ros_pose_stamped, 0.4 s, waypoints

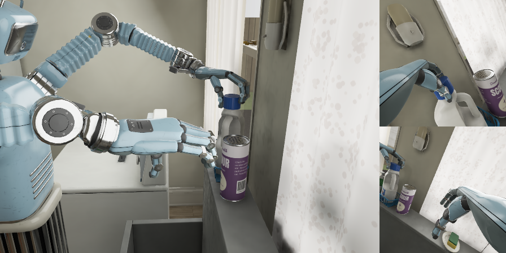R 483 -279 245, 18 31 -93, 95 18 24, 86, tips 17 38 127, 25 141 127, 6 141 128, -11 141 122, -28 144 106. L 665 141 250, 17 -34 -92, -82 47 -32, 53, tips 20 -59 128, 24 -128 127, 6 -129 127, -11 -121 123, -27 -124 106. Camera 468 -804 518, 6 93 -35, 100 -6 1
right_pose: {position: {x: 0.4827, y: -0.2787, z: 0.2450}, orientation: {x: -0.616, y: -0.766, z: -0.181, w: 0.027}}
right_gripper: {position: 0.0861}
right_thumb: {thumb_x: 0.0167, thumb_y: 0.0380, thumb_z: 0.1273}
right_index: {index_x: 0.0246, index_y: 0.1405, index_z: 0.1272}
right_middle: {middle_x: 0.0065, middle_y: 0.1406, middle_z: 0.1276}
right_ring: {ring_x: -0.0111, ring_y: 0.1407, ring_z: 0.1222}
right_little: {little_x: -0.0280, little_y: 0.1441, little_z: 0.1063}
left_pose: {position: {x: 0.6647, y: 0.1412, z: 0.2501}, orientation: {x: 0.478, y: -0.856, z: 0.195, w: 0.009}}
left_gripper: {position: 0.0534}
left_thumb: {thumb_x: 0.0204, thumb_y: -0.0586, thumb_z: 0.1282}
left_index: {index_x: 0.0237, index_y: -0.1280, index_z: 0.1273}
left_middle: {middle_x: 0.0058, middle_y: -0.1289, middle_z: 0.1273}
left_ring: {ring_x: -0.0113, ring_y: -0.1211, ring_z: 0.1226}
left_little: {little_x: -0.0274, little_y: -0.1241, little_z: 0.1061}

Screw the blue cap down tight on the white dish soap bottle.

right_pose: {position: {x: 0.4839, y: -0.2792, z: 0.2444}, orientation: {x: -0.615, y: -0.767, z: -0.181, w: 0.027}}
right_gripper: {position: 0.0863}
right_thumb: {thumb_x: 0.0166, thumb_y: 0.0381, thumb_z: 0.1273}
right_index: {index_x: 0.0246, index_y: 0.1406, index_z: 0.1271}
right_middle: {middle_x: 0.0065, middle_y: 0.1405, middle_z: 0.1276}
right_ring: {ring_x: -0.0111, ring_y: 0.1406, ring_z: 0.1222}
left_pose: {position: {x: 0.6652, y: 0.1400, z: 0.2500}, orientation: {x: 0.470, y: -0.861, z: 0.195, w: 0.010}}
left_gripper: {position: 0.0582}
left_thumb: {thumb_x: 0.0207, thumb_y: -0.0549, thumb_z: 0.1282}
left_index: {index_x: 0.0237, index_y: -0.1312, index_z: 0.1273}
left_middle: {middle_x: 0.0054, middle_y: -0.1319, middle_z: 0.1274}
left_ring: {ring_x: -0.0114, ring_y: -0.1250, ring_z: 0.1226}
left_little: {little_x: -0.0274, little_y: -0.1271, little_z: 0.1061}
